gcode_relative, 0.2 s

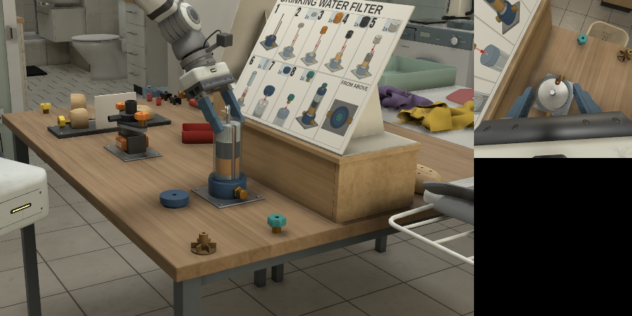R 422 437 155, 54 -2 -84, -2 -100 1, 67. Base. Camera 1132 -684 496, -50 81 -30, 85 53 1

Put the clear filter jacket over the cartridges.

G91 G1 X0.0 Y0.0 Z0.0 A0.0 B0.0 C0.0 S78.7
